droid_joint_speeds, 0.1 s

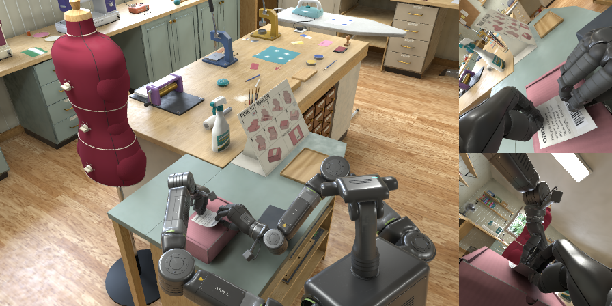R joints 118 4 -115 109 2 -84 120, 567 122 937, 78 27 -56, 55 14 82, 0, tips 15 42 124, 21 53 125, 5 55 125, -13 51 121, -27 53 109. L joints 114 33 -90 68 108 -67 -26, 650 151 927, 2 7 -100, -52 85 5, 0, tips 13 -42 123, 21 -47 124, 5 -49 125, -13 -51 121, -27 -53 109. Torso joints 152. Base. Camera -288 622 1920, 69 -44 -58, -55 -83 -2

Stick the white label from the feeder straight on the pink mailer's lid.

[0.00, -0.01, 0.01, -0.02, 0.01, 0.01, -0.01, 1.00, 0.001, -0.010, -0.001, 0.000, 0.000, 0.000, 0.000, 0.000, 0.000, 0.000, 0.000, 0.000, 0.000, 0.019, 0.000, 0.00, 0.00, 0.00, 0.00, 0.00, 0.00, 0.00, 1.00, 0.000, 0.000, 0.000, 0.000, 0.000, 0.000, 0.000, 0.000, 0.000, 0.000, 0.000, 0.000, 0.000, 0.000, 0.000, 0.000, 0.000, 0.000, 0.00]
